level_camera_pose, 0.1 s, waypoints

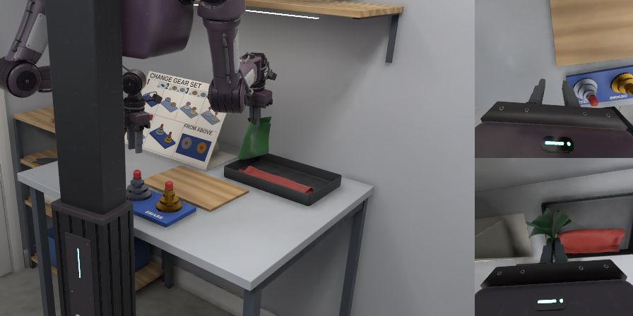R 84 499 1651, 7 99 13, 79 2 -62, 4. L -295 551 1502, 0 100 0, 64 0 -76, 34. Base. Camera 674, 2 36 93, 100 -5 0
R521625663507599513579502438004 L426638626500600500564500424034 B500500500

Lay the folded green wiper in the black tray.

R521625663507599513579502439000 L426638625500600500564500423034 B500500501
